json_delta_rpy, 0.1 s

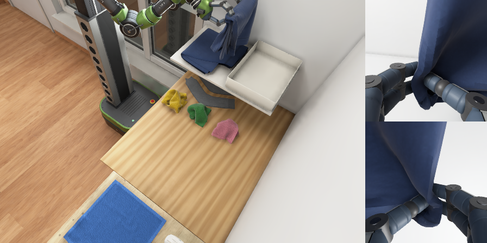R 733 49 646, 99 6 8, -9 21 97, 0, tips 0 -4 143, 12 13 146, -12 14 147. L 734 234 646, 99 -7 -13, -13 -5 -99, 1, tips 0 4 142, 12 -14 146, -12 -13 145. Base. Camera 1067 -796 1241, -27 44 -85, 81 59 5

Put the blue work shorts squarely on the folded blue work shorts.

{"right": {"position": {"x": 0.0, "y": -1.3, "z": 0.0}}, "left": {"position": {"x": 0.0, "y": -1.3, "z": 0.2}}, "base": {"forward": 0.0, "left": -0.5, "turn_left": 0.0}}
